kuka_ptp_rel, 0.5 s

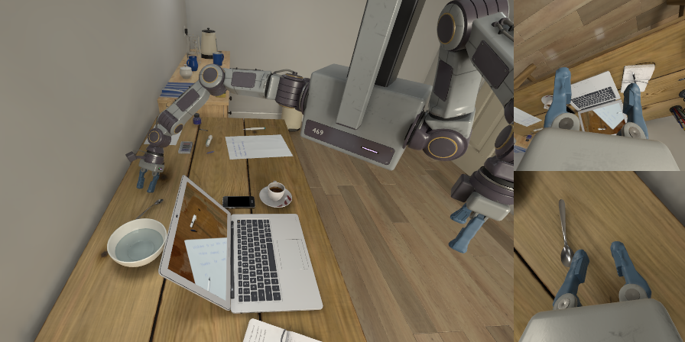R joints 103 72 27 68 5 -22 95, 422 -534 43, 56 12 -82, 21 -98 0, 31. L joints 170 -17 -38 126 -38 -50 86, 300 293 316, 4 -4 -100, 100 4 4, 72. Torso joints 452. Base. Camera 788 169 654, -68 -45 -59, -59 80 7

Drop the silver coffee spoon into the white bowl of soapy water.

R: PTP_REL {A1 0.66, A2 -3.14, A3 1.63, A4 5.53, A5 2.27, A6 7.25, A7 3.90}
L: PTP_REL {A1 0.03, A2 -0.04, A3 0.03, A4 0.07, A5 -0.01, A6 0.02, A7 0.02}
